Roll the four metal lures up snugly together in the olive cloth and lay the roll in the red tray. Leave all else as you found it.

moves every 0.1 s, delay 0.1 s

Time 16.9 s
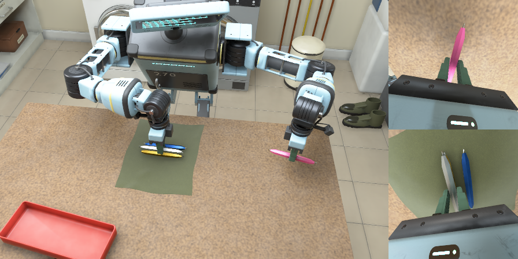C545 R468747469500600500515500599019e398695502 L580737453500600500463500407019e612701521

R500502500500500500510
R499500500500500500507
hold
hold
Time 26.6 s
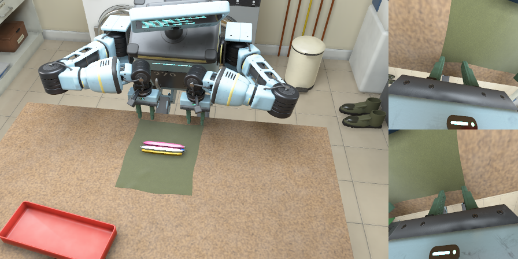C545 R450750514500600500401500515040e373700512 L497751507500600500401500515040e572706489

R500512501 L500512502
R500508500 L500508500
R500506500 L500506500
R500505500 L500505500
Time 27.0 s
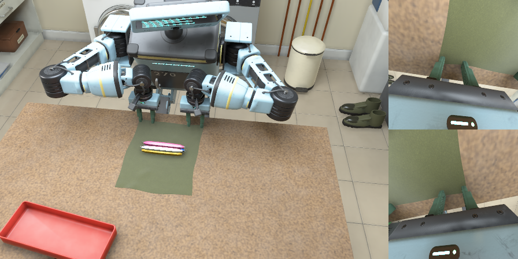C545 R450753514500600500401500515040e372702512 L497754508500600500401500515040e572708489

R500506500
R500505500501499500500
R501505500501499500492 L500505500501500500491
R502505499 L498505500
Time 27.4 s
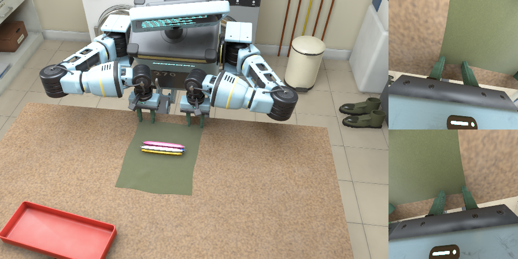C545 R450753514500600500401500515033e373702512 L497754508499600500401499515034e573708489

R503504499501500501490 L496504501500499500490
R504504499 L495504501
R504505499500500500492 L495504500500500500490
R505505499 L494505500
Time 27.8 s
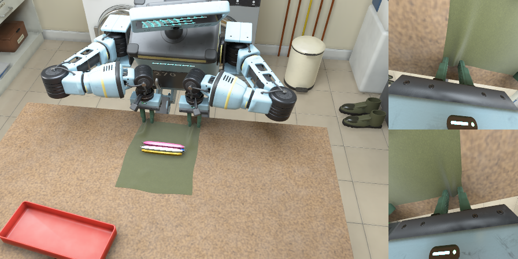C545 R452753514500600500401500515016e374702511 L495754508499600499401500515016e570708489

R504504499501500500493 L495504500501500500493
R505504499 L495504501501500500500
R505505499500500500495 L495504501500500500495
R506505499500500500500 L494504501
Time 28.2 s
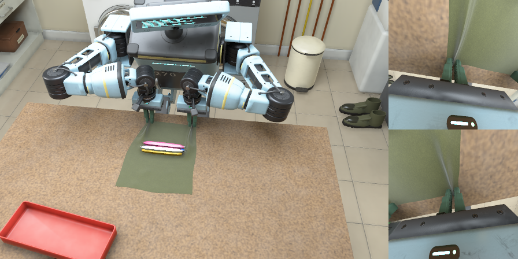C545 R454753513500600500401500515002e376702510 L493754508500600499401500515002e568708488

R505504499 L495505500
L496504500
R502505499
hold
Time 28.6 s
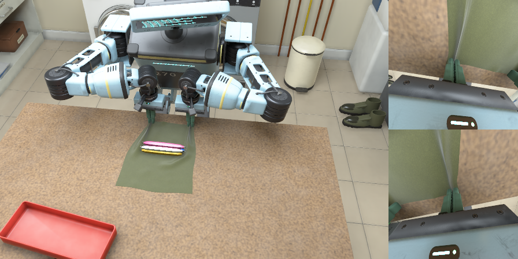C545 R455753513500600500401500515002e378702509 L492754509500600499401500515002e567708487

hold
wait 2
R501496496 L498495495
R500486491 L498484489501500500500
R498478484503500499500 L498475482503500500500
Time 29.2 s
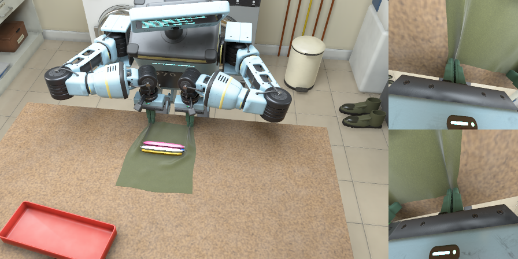C545 R455751511500600500401500515002e378701509 L492751506500600500401500515002e567707487

R496475479506500499500 L497472477506500499500
R495477473510500499500 L496476469512500498500e499483500
R495480468513500498500 L495481463516500498500e495484499
R495485466516500497500 L494486461518500498500e488489497
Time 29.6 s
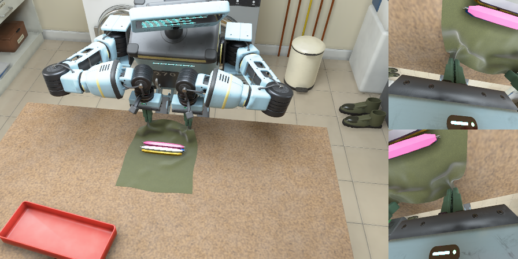C545 R453741500502599514401500515002e377699509 L490740494502599516401500515002e566700487

R495490467517500497500 L494491462519500498500e482488496
R495494468517500497500e514495493 L495496464518500497500e476488496
R495497469518500498500e518488493 L495499466517500497500e472487496
R495500470517501498500e522487492 L495503468516500498500e469491496
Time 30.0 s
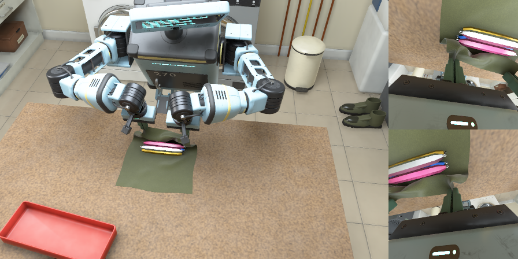C545 R451738486506591540401500514002e383697506 L488738478507590543401500515002e556696485

R495502472515501498500e524491492 L495504469515500498500e465494497
R496504474511500498500e524498492 L496508473511500498500e467500498
R497506477508500499500e524502492 L497510478507500499500e471502499
R497509481506500499500e522502494 L498514483504500499500e477505499
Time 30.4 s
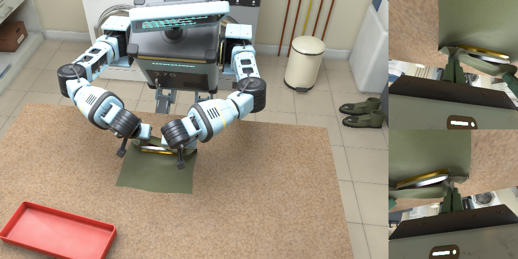C545 R449739475508582557401500515002e394696503 L486741466509581558401500515002e541695484

R497510484504500499500e518503495 L498515487502499500500e483508499
R498512489502500500500 L498517491e489510499
R499513493 L499515494500500499500e492509500
R500509497 L500510498e496504500
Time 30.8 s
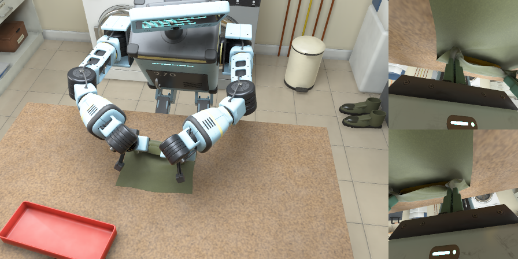C545 R449744470509579560401500514002e400698501 L485747462509580560401500514002e536699484

R500503499500500500514 L500504499500500500514
R500501500 L500502500
R500502500 L500503500
hold
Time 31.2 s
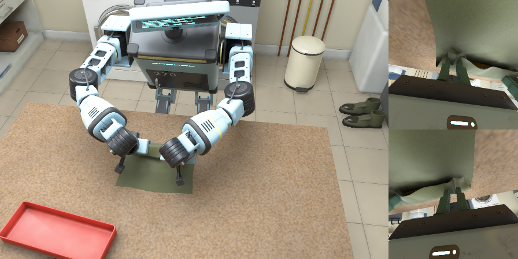C545 R448745470509579560401500514016e401699501 L485749462509580560401500514016e535699484

hold
hold
hold
hold
hold
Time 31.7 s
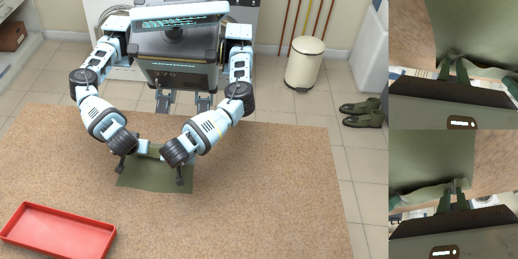C545 R448745470509579560401500515016e400699501 L485749462509580560401500514016e535699484

hold
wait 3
R500497504492500501540 L501496504494500501540
R500493507483500502540 L502491508488500502540
R499489510480500503540 L503487510485500502540
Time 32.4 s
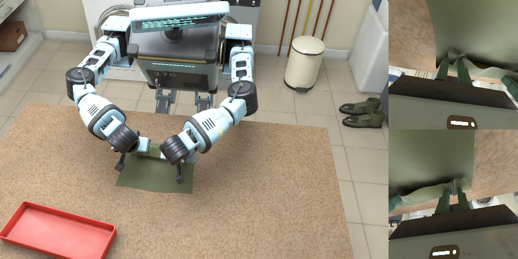C545 R448744471507586550401500514034e394695503 L486747463508585553401500515036e541696484

R499490509482501503540 L503486510485500502540
R499493505487501502540e484483509 L503487509485500502540
R500497502493500501532 L503489508487500502530e522482506
R499501496496500500500 L502493505493500501500e512486505
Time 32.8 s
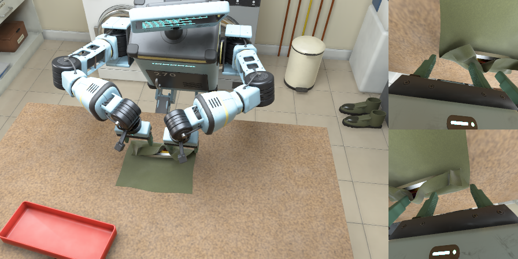C545 R448741474505595532401500515092e387688507 L487742468505594533401500515093e553687486

R498504491497500500500 L500498499497500501500e502495501
R497509487496500501500 L498505491498500500500e498501500
R498513484495500501460 L498509485496500501500
R498515483494500501460 L498514483494500501500
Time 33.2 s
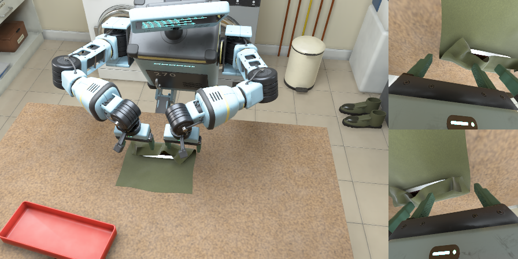C545 R447744469504596526401500515094e387689506 L487743464504596528401500515095e553686486

R497515483494500501460 L498517482493500501460
R495512480493500501460 L498518481493500501460
R493508475493500501500 L498515478493500501460
R491502467492500501500e509499497 L499507467492500501468
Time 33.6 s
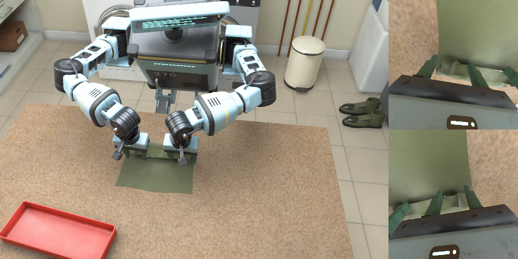C545 R445749460503599517401500515040e389692505 L486750456503598518401500515058e551690485

R489498460492500501500e513498496 L500499456491500501500e493502499
R487495458491500501500e516499495 L501495450490500502500e482498500
R488496460491500502500e516501495 L501495451490500501500
R490496468493500502500e514501497 L500495461492500501500
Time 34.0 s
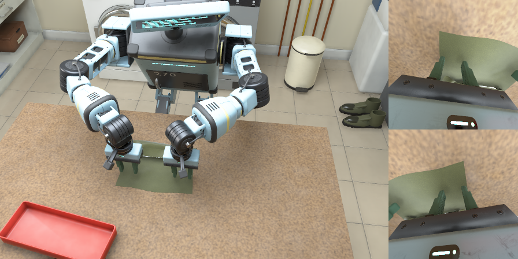C545 R440748442501600505401500515040e395692503 L486749436501600505401500515040e544690485

R493497478495500501500e511501496 L500497473495500501500
R497498489 L500497486
R499500497 L500500496498500500500
R500499499
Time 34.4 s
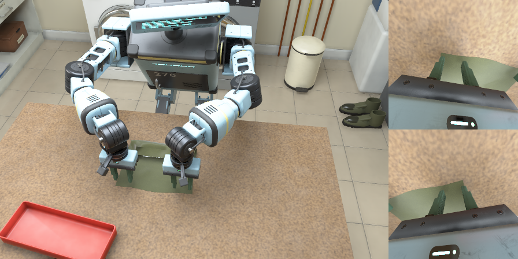C545 R438747437500600500401500515040e398692502 L486748429500600500401500515040e540691485

hold
R501502500 L501501500
R503508498 L504508499
R505515496 L506515499
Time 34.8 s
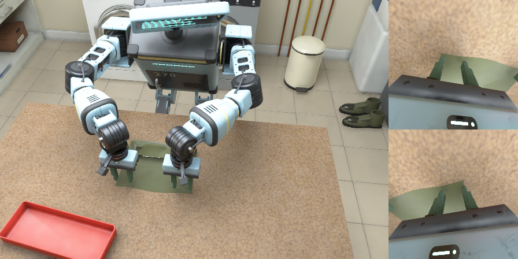C545 R439748436500600500401500515040e399693502 L486749429500600499401500515040e541691485

R504516497 L505516499
R501514499 L502514499
R499510500 L500510500
R500508500 L500508501
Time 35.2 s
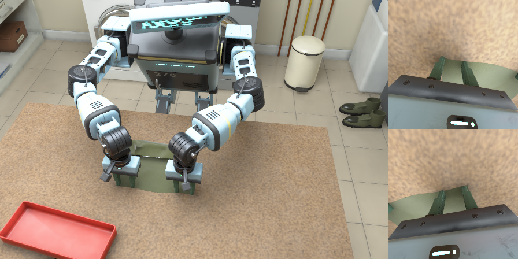C545 R440753435500600500401500515040e400696501 L488754428500600499401500515040e542694484

R500508500 L499508500501500500500
hold
hold
R500507500500500500492 L499507500501500500492
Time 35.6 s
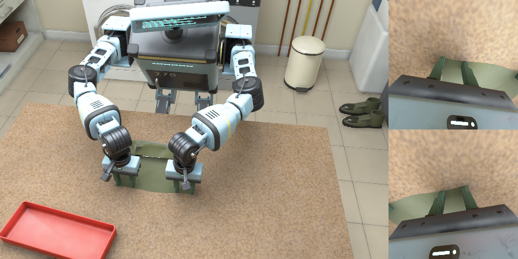C545 R440753435500600499401500515040e400696501 L488754428500600499401500515040e542694484

R501507500 L498507501
R503507500501500500490 L496507501501500500490
R505507499 L495506501501500500490
R505507499501499500492 L494506501500500500490
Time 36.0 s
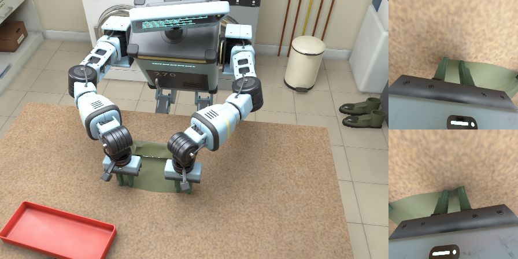C545 R441753435500600500401500515023e400696501 L487754429500600500401500515023e541695484

R506507499500499500500 L494507501
R506507499500500500493 L494507501501500500491
R507507499 L493507501
R506507499500500500495 L494506500501500500495
